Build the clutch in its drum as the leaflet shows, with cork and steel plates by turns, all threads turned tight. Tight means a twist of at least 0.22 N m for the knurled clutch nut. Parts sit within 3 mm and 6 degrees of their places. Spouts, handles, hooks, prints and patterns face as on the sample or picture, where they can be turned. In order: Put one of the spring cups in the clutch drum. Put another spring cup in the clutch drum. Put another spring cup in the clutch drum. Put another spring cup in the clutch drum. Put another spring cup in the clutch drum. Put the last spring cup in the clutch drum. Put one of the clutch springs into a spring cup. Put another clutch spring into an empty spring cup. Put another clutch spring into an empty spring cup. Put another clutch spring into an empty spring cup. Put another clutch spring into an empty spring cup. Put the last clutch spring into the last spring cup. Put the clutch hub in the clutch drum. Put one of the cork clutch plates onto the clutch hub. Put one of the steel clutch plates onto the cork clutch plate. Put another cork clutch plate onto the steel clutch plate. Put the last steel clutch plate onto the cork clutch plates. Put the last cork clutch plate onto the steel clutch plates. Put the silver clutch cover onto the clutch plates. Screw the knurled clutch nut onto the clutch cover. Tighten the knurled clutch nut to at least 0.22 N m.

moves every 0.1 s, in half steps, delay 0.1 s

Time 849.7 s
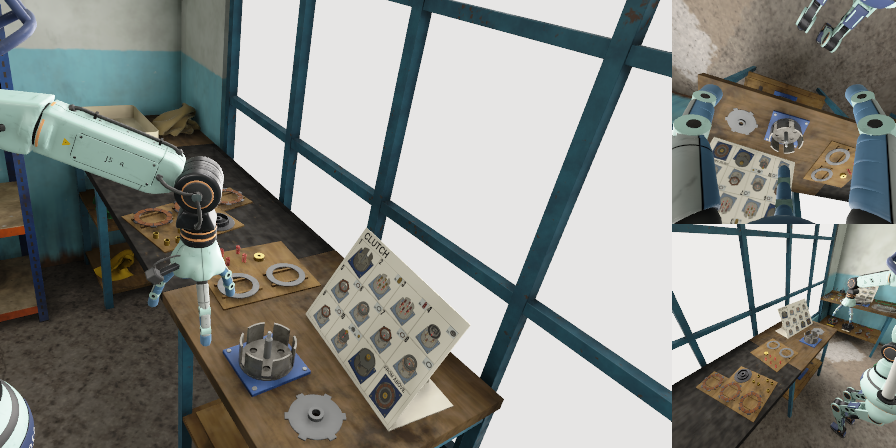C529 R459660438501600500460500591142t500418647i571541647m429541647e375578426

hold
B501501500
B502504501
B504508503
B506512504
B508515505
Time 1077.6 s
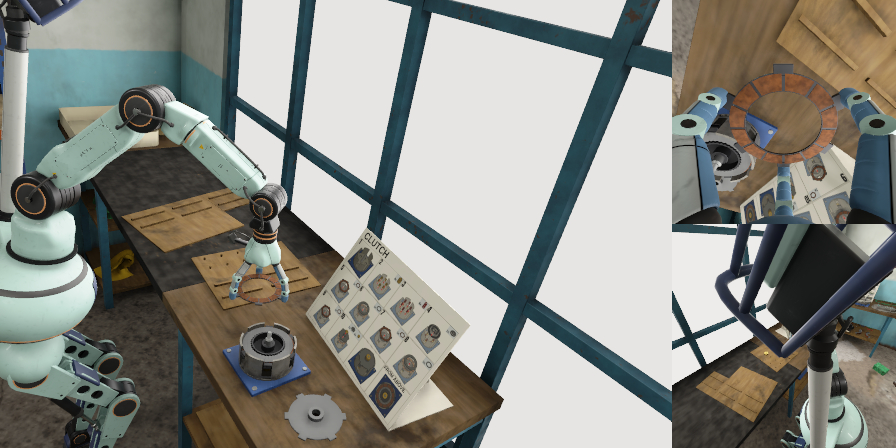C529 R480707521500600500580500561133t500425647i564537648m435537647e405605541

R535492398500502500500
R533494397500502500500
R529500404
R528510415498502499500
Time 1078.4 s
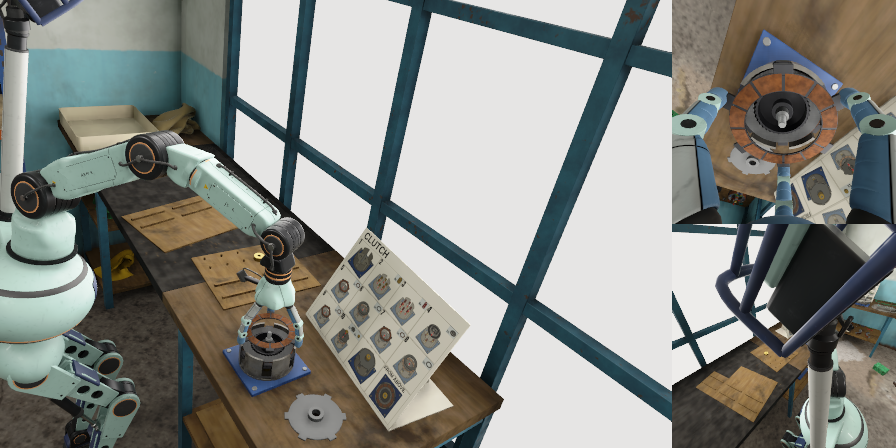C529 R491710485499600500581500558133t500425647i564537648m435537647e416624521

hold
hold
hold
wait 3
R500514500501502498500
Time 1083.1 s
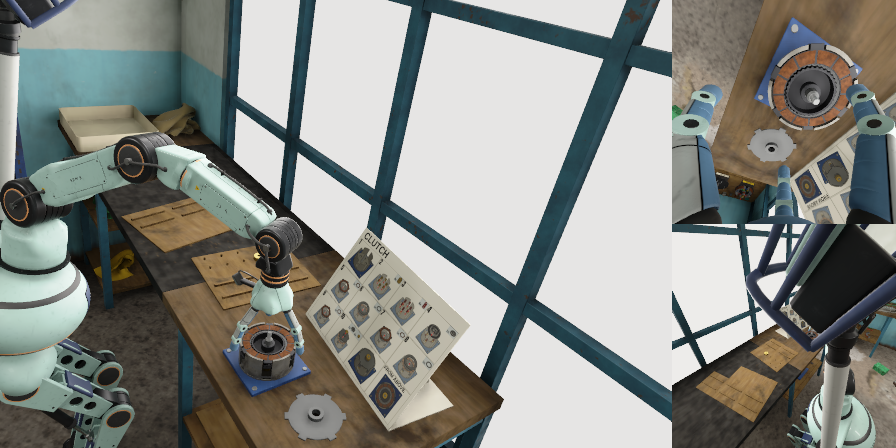C529 R492702472501600500582500557142t500418646i571541647m429541647e414621510

B501468500
B500465500
B500465500
B500464500
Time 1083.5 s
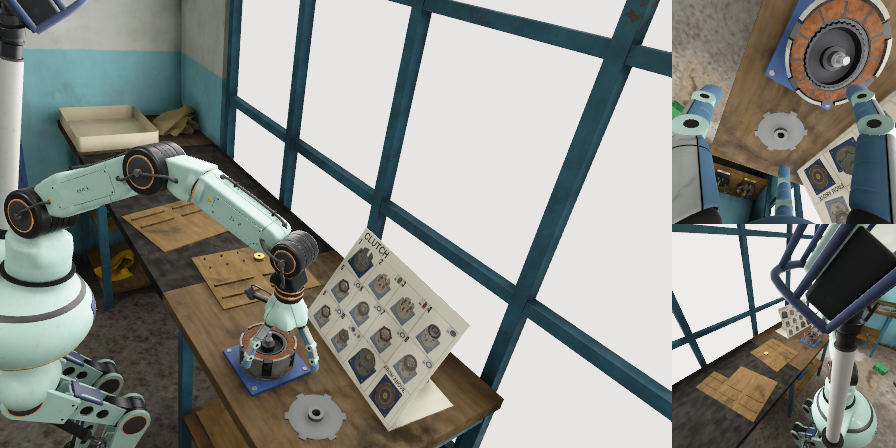C529 R502702459500600500582500557142t500418646i571541647m429541647e425621495

B501464500
B501466500
B500469500
B500472500
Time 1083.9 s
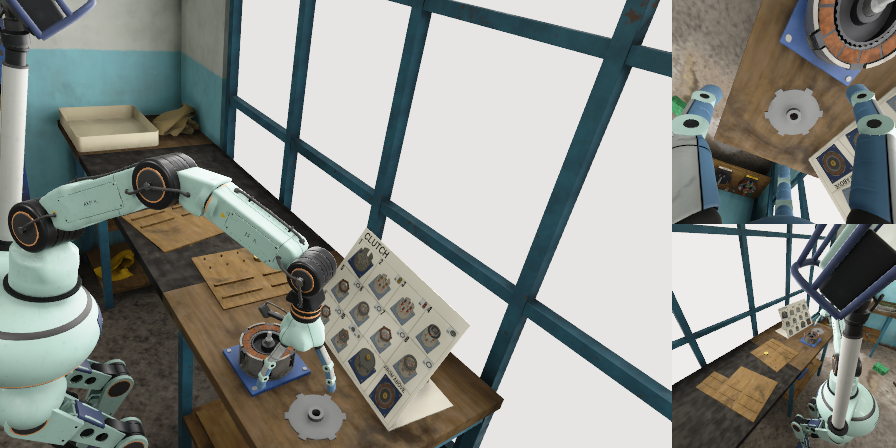C529 R510702448500600500582500557142t500418646i571541647m429541647e432621486

B500475500
B501479500
B501484500
B500490500
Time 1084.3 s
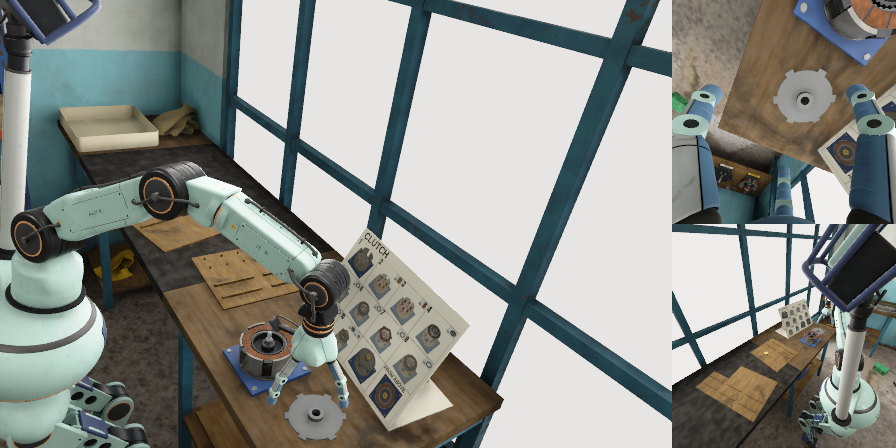C529 R516702439500600500582500557142t500418646i571541647m429541647e439621475

B500496500
hold
hold
hold
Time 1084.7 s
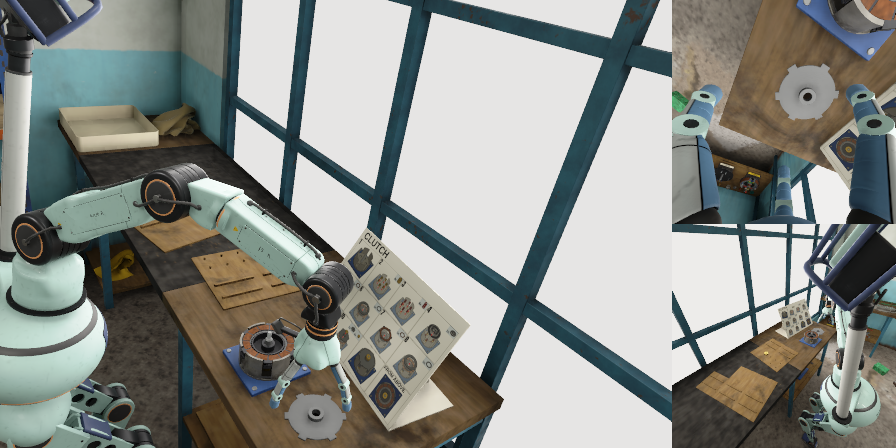C529 R517702438500600500582500557142t500418646i571541647m429541647e440621475

hold
hold
hold
R503484504t500508500i493496500m507496500
R505474507500496500500t500513500i489494500m510494500
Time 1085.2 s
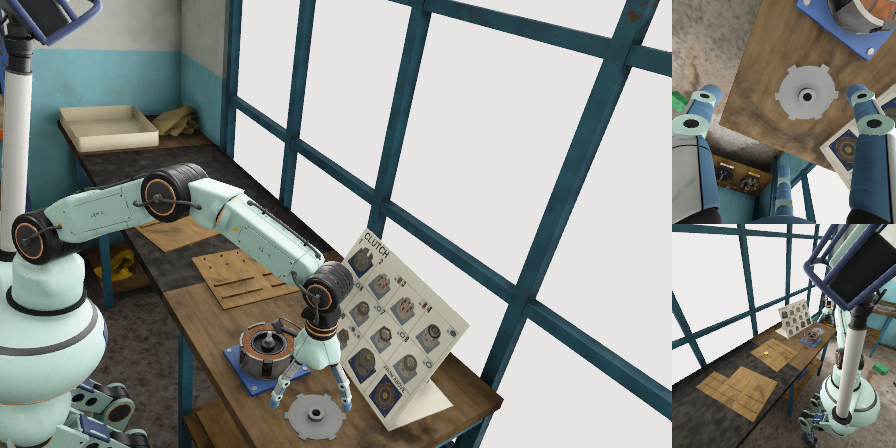C529 R517701438500600500582500557142t500419646i571541647m430541647e440620475

R509502516500484500500t500512500m510494500
R514540524500472500500t500508500i491495499m509495499
R514554524500466500500t500506500i491495500m510495500
R512552520500466500500t500505500i490494500m510494500
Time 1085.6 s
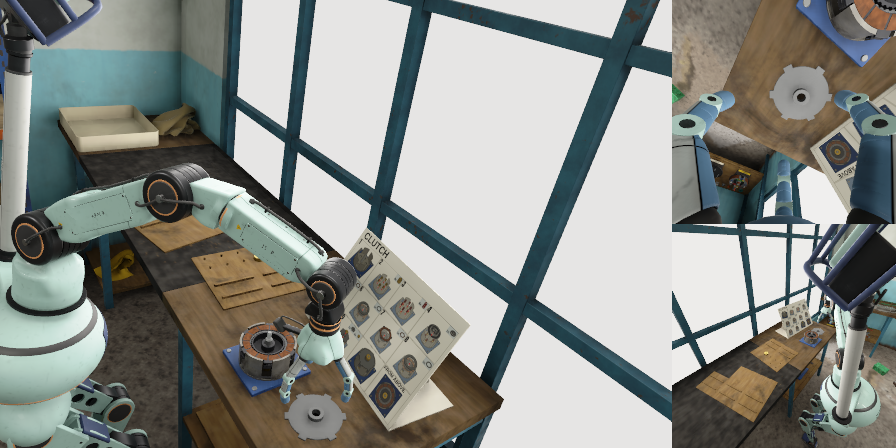C529 R519705442500600500573500569117t500433647i558533647m443533647e442623476

R510548519500466500500t500505500i490494500m510494500
R511550522500466500500t500506500i490494500m510494500
R512554520500466500500t500508500i490494500m510494500
R511556517500470500500t500508500i490494498m510494497
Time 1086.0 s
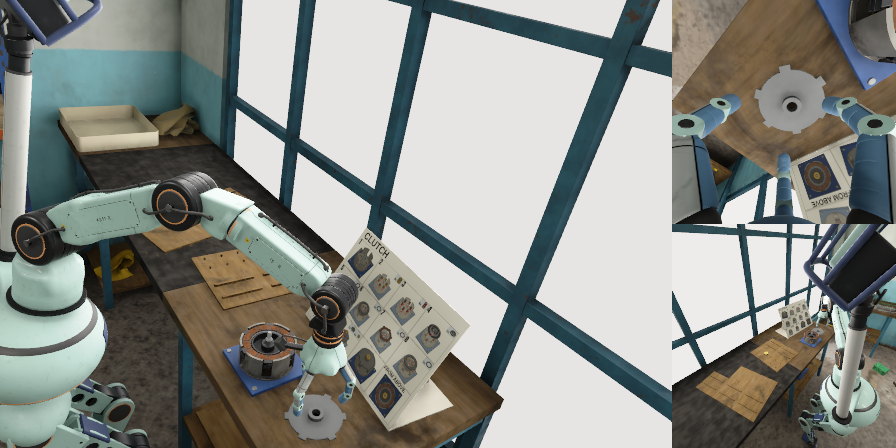C529 R521714446500600500555500584096t500439647i547527647m454527647e444627478

R509550514500482500500t500509500i490494494m510494493
R504538509t500508500i490494490m510494489
R501520503t500508500i490494488m509495489
Rt500512493i496498494m504498494
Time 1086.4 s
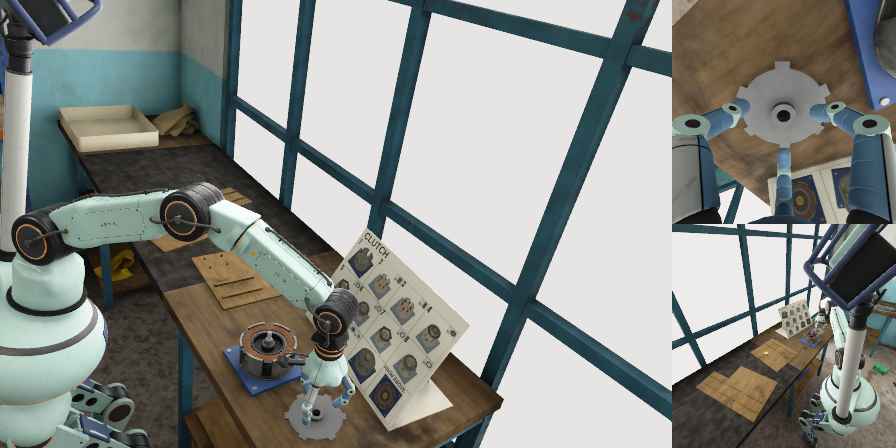C529 R523725449500600500542500591068t500450647i534519641m467519640e447632478

Rt500512490i496498496m503498497
Rt500512488i498499498
Rt500509496i495497497m505497498
Rt500509500i488493493m513493493
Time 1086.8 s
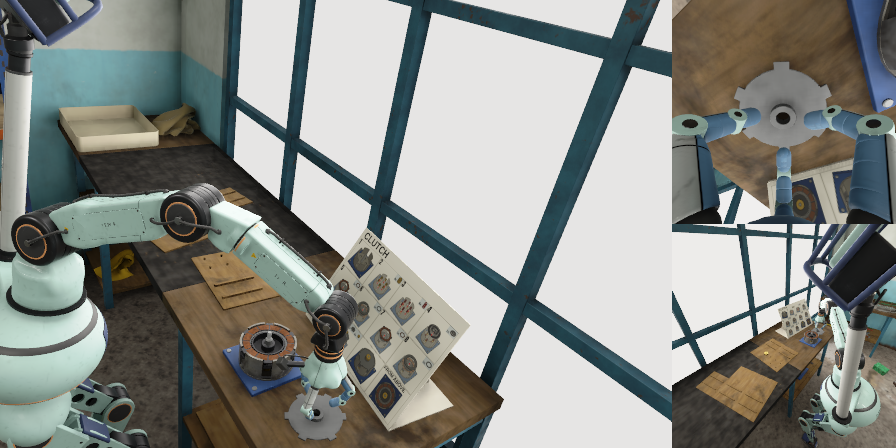C529 R523726449500600500542500591050t500465637i527516633m472516633e447632478

Rt500498503i501500500m500501500
Rt500499496i504502502
Rt500498496m493504503
hold
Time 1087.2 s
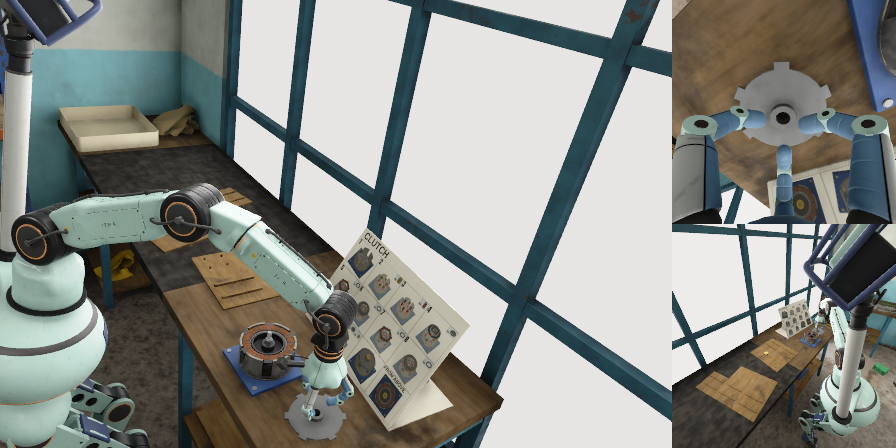C529 R523725449500600500543500591043t500469635i525514632m475515632e447632478

Rt500500499
Rt500500499
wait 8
R502512501
R503526499
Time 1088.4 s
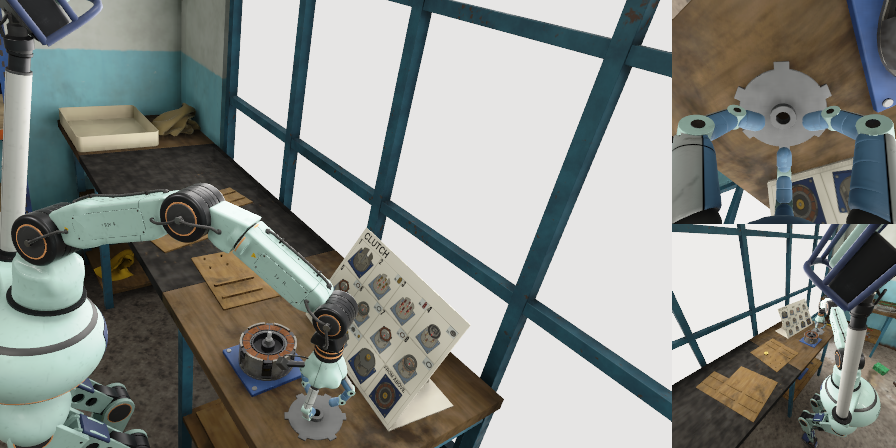C529 R523726449500600500543500591046t500469633i527515633m473516633e447632478

R503534499
R500534500
R500530500
R500520500
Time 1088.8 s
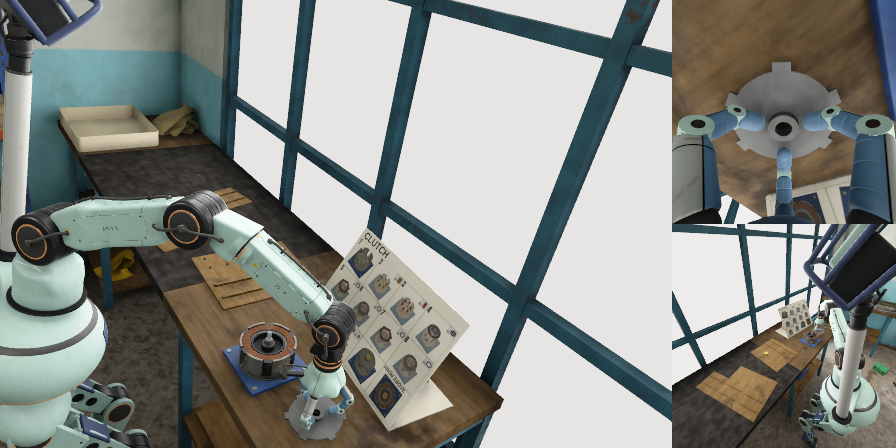C529 R524733449500600500543500591046t500469633i527515633m473516633e449636478

R500510500
hold
hold
Rt500510500i496498500m508495500
hold
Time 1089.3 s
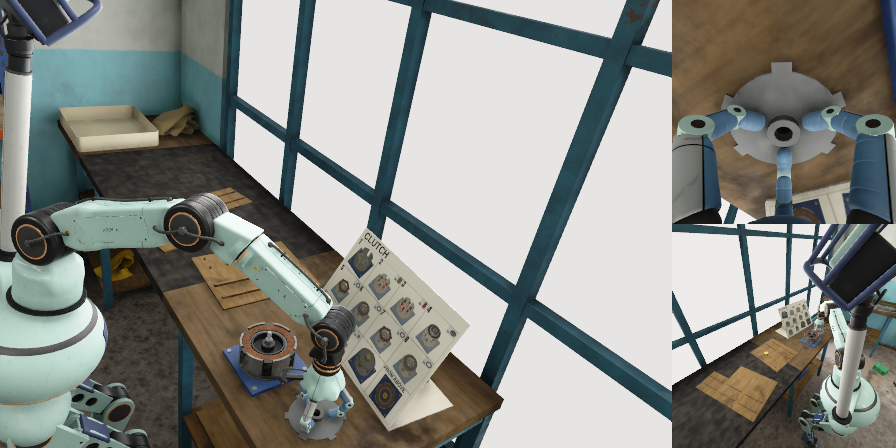C529 R524734449500600500542500591045t500469633i527515632m473515632e449637478

Rt500506500i496498500m504498500
Rt500497500i496498500m503498500
Rt500498500i499500500m501500500
Rt500506496i491495495m510494495
Rt500515492i482490488m518490487
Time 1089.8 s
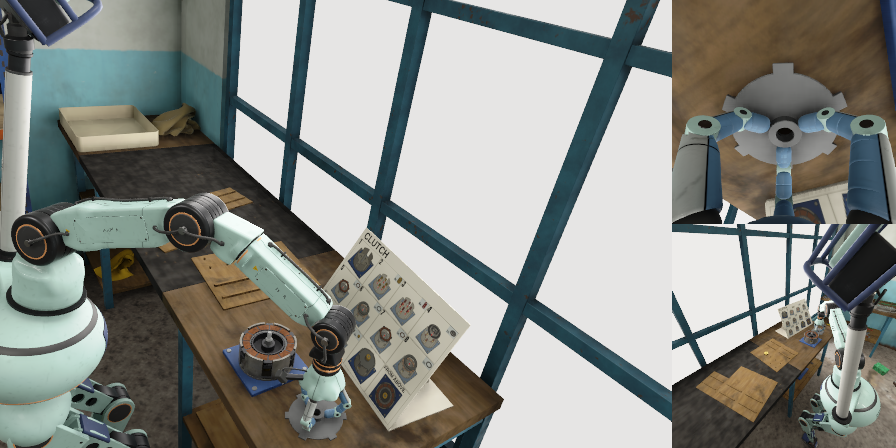C529 R524735449500600500542500591034t500475632i523513632m480511632e449638478

Rt500518489i476487482m523487481
Rt500516490i478488483m521488483
Rt500515491i479488485m521488484
Rm520489485
Rt500514492i481489487m519489486
Rt500513493m518489487
Ri482490488
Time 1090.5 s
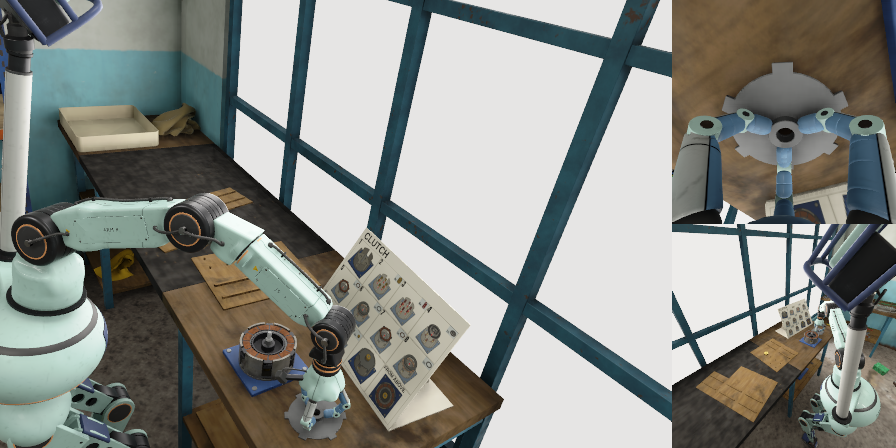C529 R524735449500600500543500591030t500477631i522512631m481511631e449638478

R500488500t500512493m517490488
R500466500
R493444510501496498500i483490489
R477426526501490498500t500511493i483491489m516491489
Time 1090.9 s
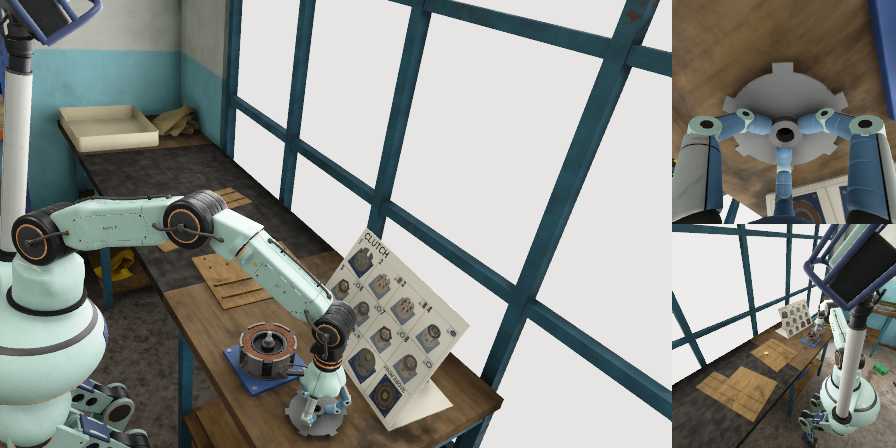C529 R523730449500600500542500591030t500477632i522512631m481511631e449636478

R460424544500482500500
R446434562500474500500t500511494i484491490
R436446572500470500500
R432450575501466503500
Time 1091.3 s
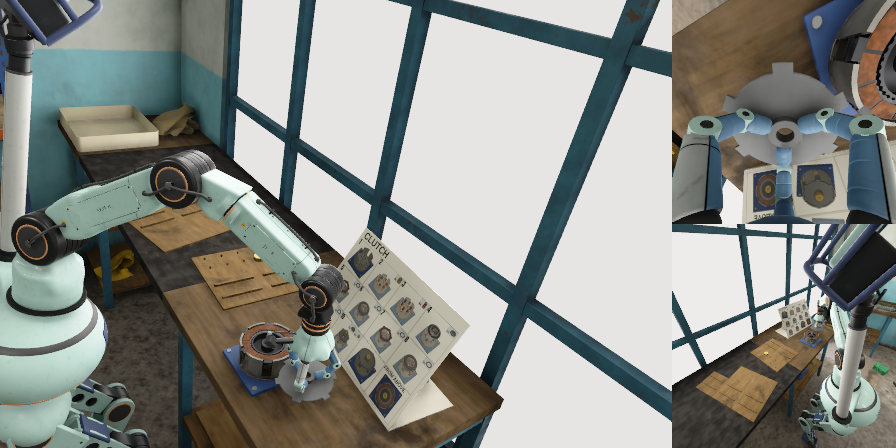C529 R514715460501600500528500596030t500477632i522512631m481511631e441618485

R432452575501466503500
R432454575502466501500
R433462573502470501500
R438474569501478503500m515492490
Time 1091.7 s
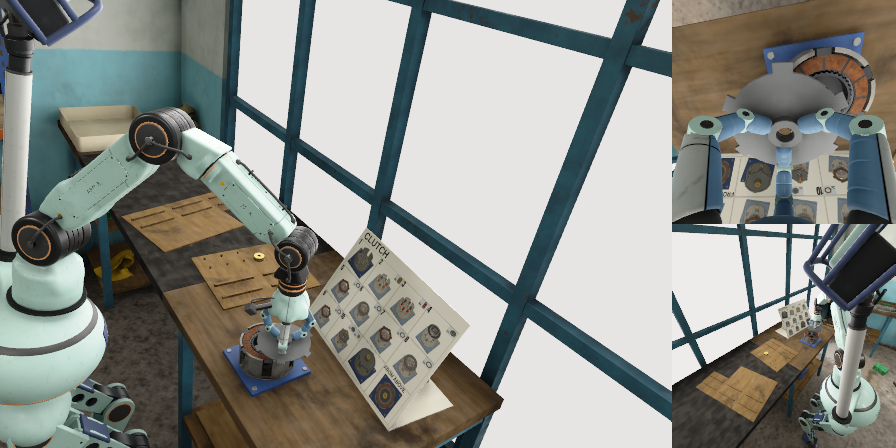C529 R499705477501600500503500600030t500477632i522512631m481511631e427601495

R455494550499484502500
R478520524
R494526506
R500514500
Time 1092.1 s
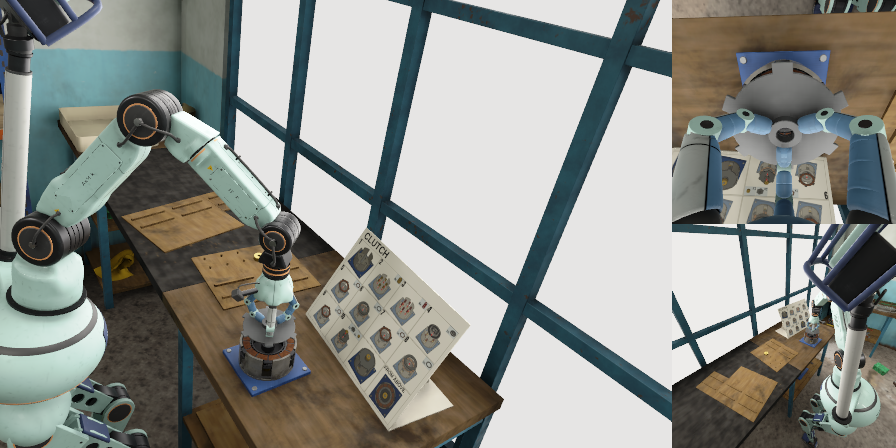C529 R491706486501600500493500600030t500477632i522512631m481511631e420595501

R501502498502500501500
hold
R500500500
hold
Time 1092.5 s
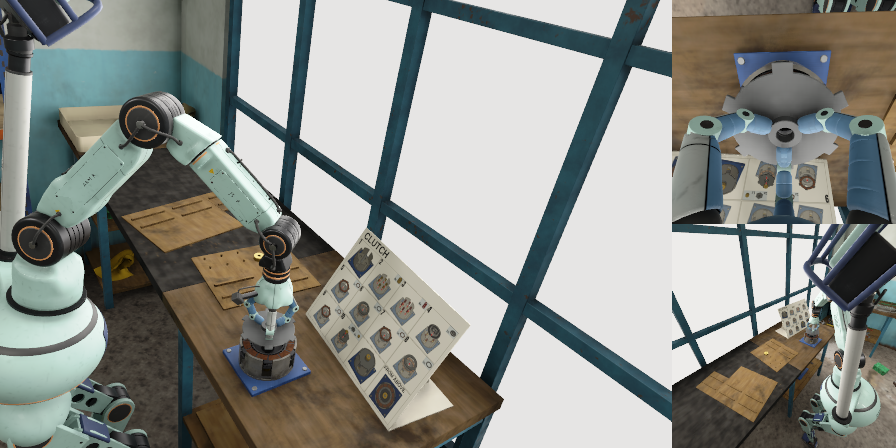C529 R491707485500600500493500600030t500477632i522512631m481511631e421595500

hold
hold
R504520502498502499500
R506538501496504500500
R504536500
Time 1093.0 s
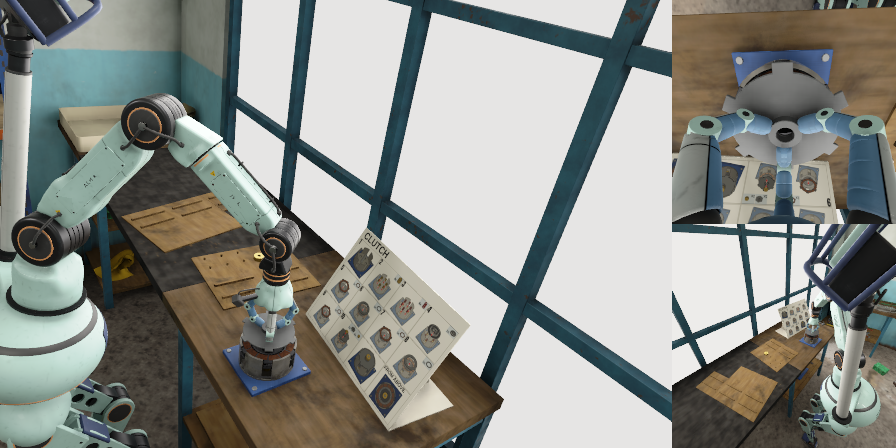C529 R492710486500600500494500600030t500477632i522512631m481511631e422596501

R502526501498500499500
R499518502
R500514500
R500514500
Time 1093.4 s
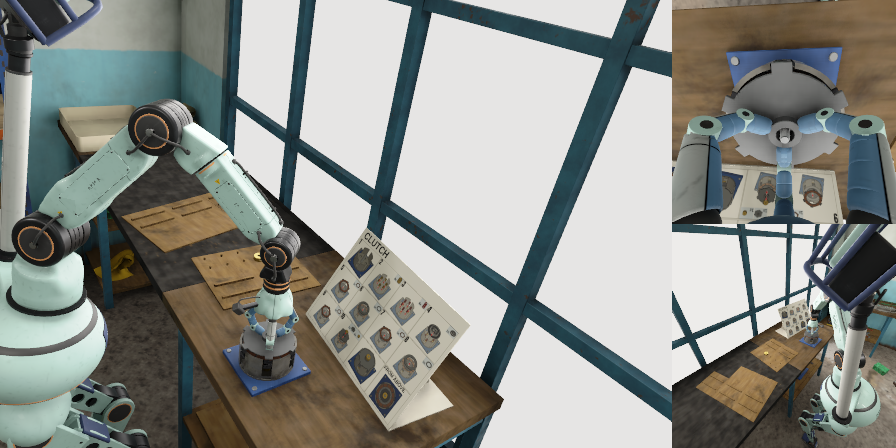C529 R492716486501600498495502600030t500477632i522512631m482511631e425599501

R500510500
hold
hold
hold
R500500500t500506497i492496496m508496496
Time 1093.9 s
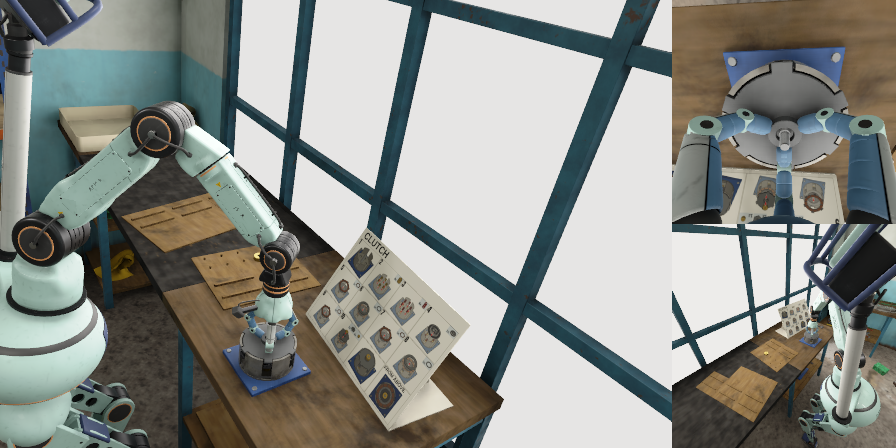C529 R492718486501600498495502600030t500477632i522512631m482511631e426600500

Rt500500501i499500500m501500500
Rt500498500i502501500m498501500
Rt500496500i503502500m496502500
Rt500493499i505503501m493504500
Rt500494500i506504502m493504500
Ri506504503m495503501
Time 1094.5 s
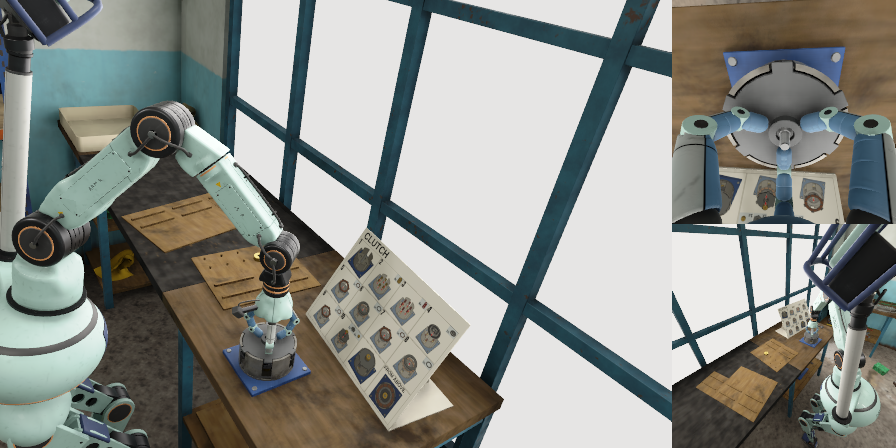C529 R492717486501600498495502600043t500470632i526515632m475514632e426599500

hold
Ri505503503
Ri505503503
hold
R499504502
R499492502
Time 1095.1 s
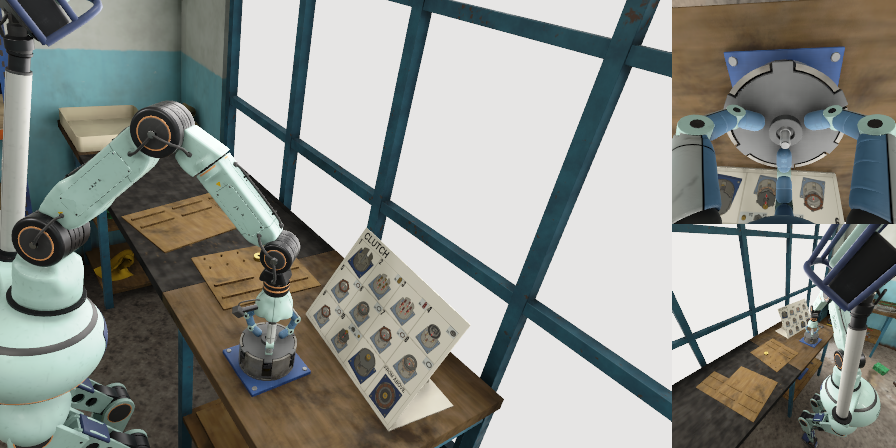C529 R492717486500600498495502600047t500469632i528516633m473516633e426599500

R500470500i504503503
R498454517i500501500
R491452545500498500500i496498498
R485466574500494500500
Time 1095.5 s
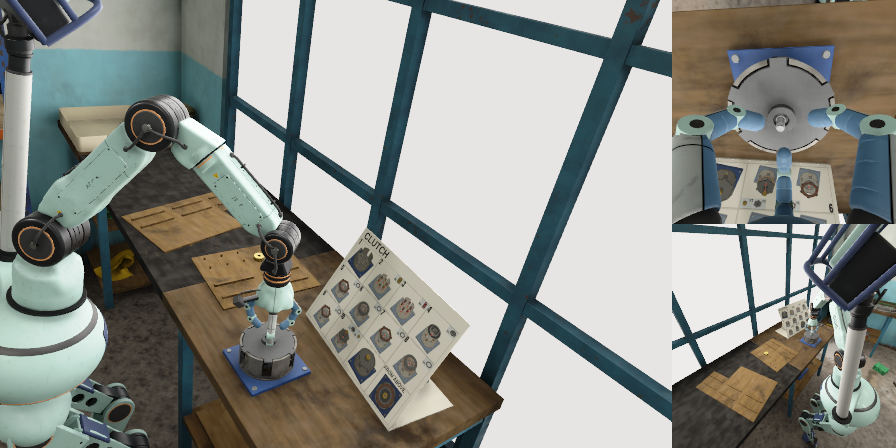C529 R491709490501600498494502600049t500469632i530518635m473516633e421596503

R482488592502490501500i497498498
R481506603502488501500
R481514603502488501500i499499499
R480514605502488501500
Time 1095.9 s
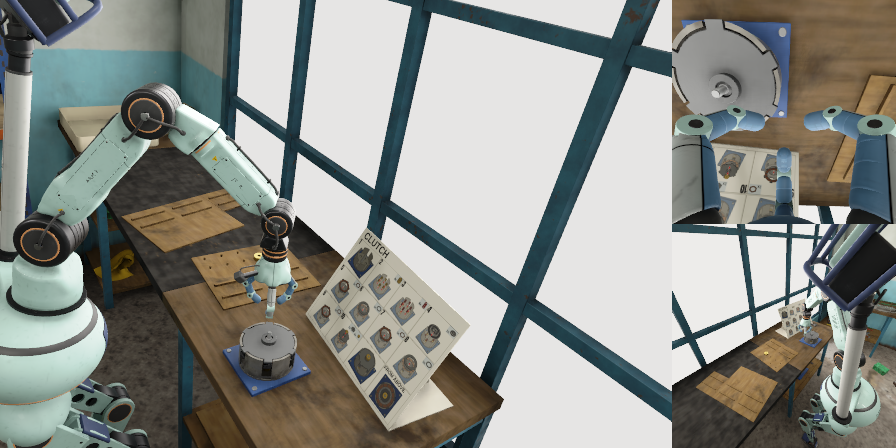C529 R487709512500600499486501599047t500469632i528516633m473516633e417594511

R480514605502488501500
R480514605502486501500
R480514605503486499500
R480514605503486499500
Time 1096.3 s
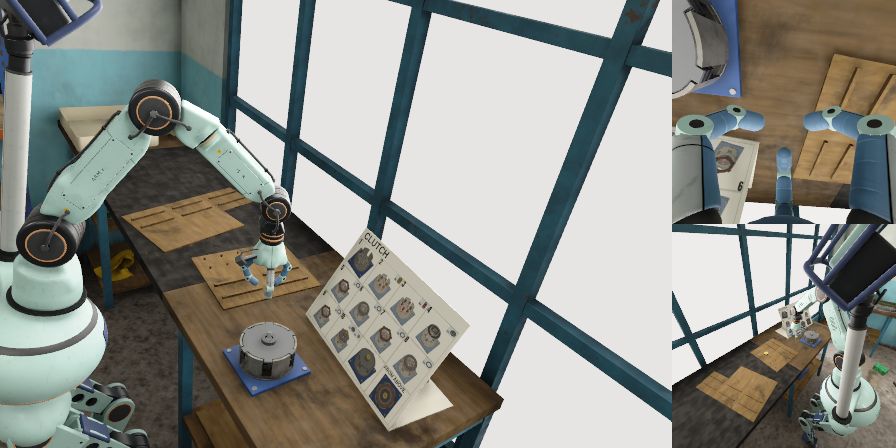C529 R483712535500600499476501597047t500469632i527516632m473516633e416595519

R481514603502486501500
R481516603502486501500
R481514603502486501500
R481514603500486500500
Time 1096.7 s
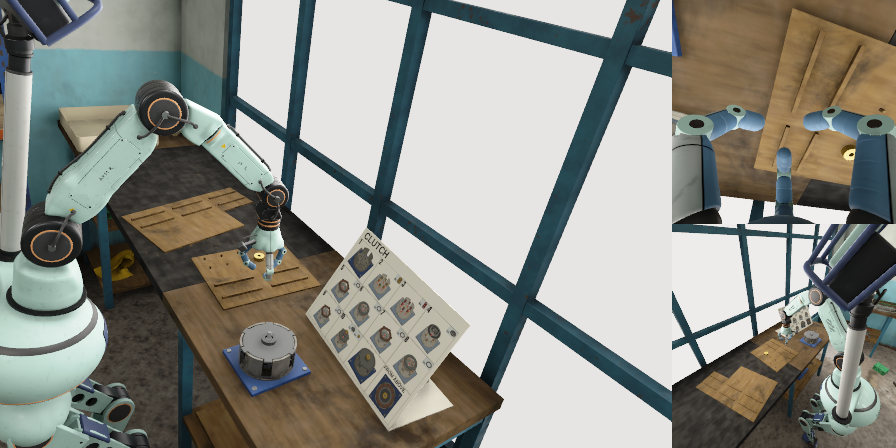C529 R479715555500600500467500594047t500469632i527516632m473516633e417597526

R481514603501488498500
R480516605503488499500
R480514605502488501500
R481516599502490501500
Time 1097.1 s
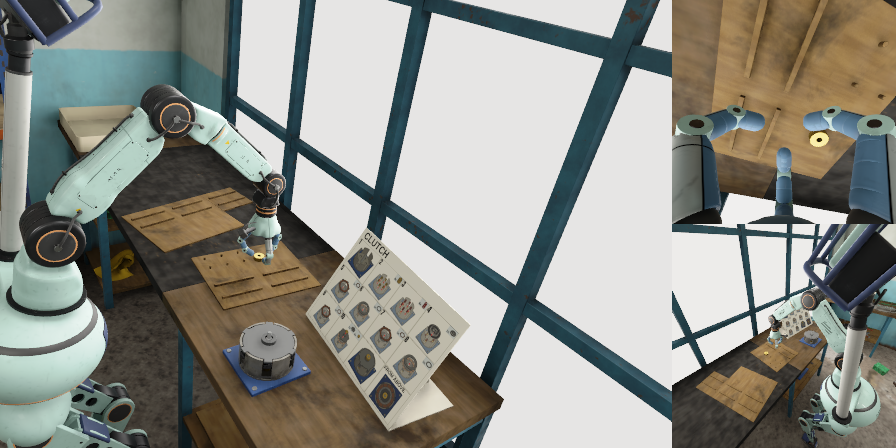C529 R474718581500600499457501590047t500469632i527516632m473516633e418604540

R483518591502492501500
R487522570500494500500
R493526542
R497520519
